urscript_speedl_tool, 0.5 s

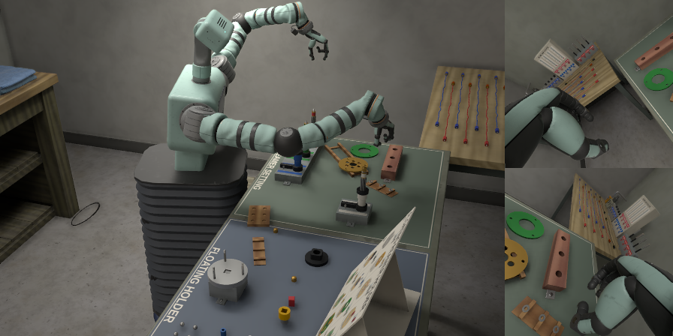R 409 888 1723, -1 100 1, 78 1 62, 12, tips 14 21 90, 15 55 91, 5 36 61. L 240 745 2218, 0 100 0, -100 0 8, 19, tips 13 -17 105, 13 -62 105, 5 -36 62. Base. Camera 1952, -2 49 87, 100 3 0

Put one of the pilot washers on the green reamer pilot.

speedl(in_tool([-0.010, 0.004, 0.193, 0.00, 0.00, -0.02]), a=5) # right
rq_move(212) # right
set_thumb([0.000, 0.000, 0.001]) # right
set_index([-0.001, 0.001, 0.002]) # right
set_middle([0.000, -0.002, 0.000]) # right
speedl(in_tool([0.000, 0.000, 0.000, 0.00, 0.00, 0.00]), a=5) # left
rq_move(195) # left
set_thumb([0.000, 0.000, 0.000]) # left
set_index([0.000, 0.000, 0.000]) # left
set_middle([0.000, 0.000, 0.000]) # left
set_base([0.000, 0.000, 0.000])
